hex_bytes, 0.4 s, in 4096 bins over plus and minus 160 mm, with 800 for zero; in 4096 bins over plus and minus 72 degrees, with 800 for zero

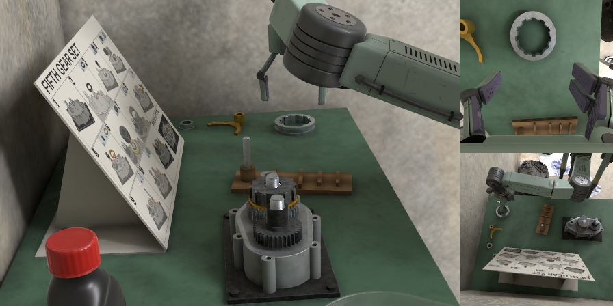R 101 442 1309, 0 100 -1, 97 0 -23, 100. Base. Camera 527, -2 39 92, 100 5 0

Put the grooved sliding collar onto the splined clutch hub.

A107D299A8008008002A6800800800
